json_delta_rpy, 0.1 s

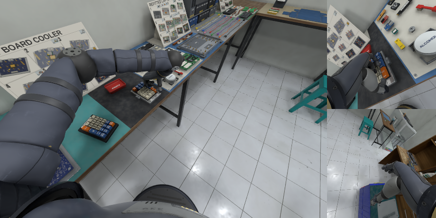R 109 -701 1007, 0 0 -100, 53 -85 0, 96, tips 15 -12 123, 21 106 124, 4 106 125, -13 107 122, -28 104 102. L 601 143 883, -15 8 -99, -49 -87 0, 27, tips 16 -18 107, 16 -76 108, 6 -43 68, -10 -41 60, -22 -41 53. Base. Camera 125 11 1337, 61 10 -78, 16 -99 0

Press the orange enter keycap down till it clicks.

{"left": {"position": {"x": -6.5, "y": -10.5, "z": 1.9}, "rotation": {"roll": -4.9, "pitch": -2.0, "yaw": 0.6}, "index": {"index_x": 0.5, "index_y": 1.3, "index_z": 1.0}, "middle": {"middle_x": 0.0, "middle_y": 0.8, "middle_z": 2.5}, "ring": {"ring_x": 0.0, "ring_y": -0.9, "ring_z": 0.8}, "little": {"little_x": 0.9, "little_y": 1.3, "little_z": 2.8}}}
